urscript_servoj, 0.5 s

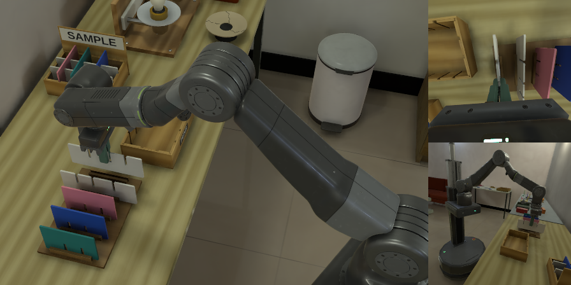R joints -18 63 49 0 68 -8, 724 149 91, 0 0 -100, -45 90 0, 3. Torso joints 458. Base. Camera -44 632 1119, 44 -50 -75, -75 -66 1
servoj([-0.3172, 1.0986, 0.8571, -0.0013, 1.1864, -0.1444])
rq_move(248)
set_torso([0.458])
set_base([0.000, 0.000, 0.0000])

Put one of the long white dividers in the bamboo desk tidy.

servoj([-0.2280, 0.9844, 0.8882, -0.0018, 1.2698, 0.2649])
rq_move(255)
set_base([0.000, 0.000, 0.0001])
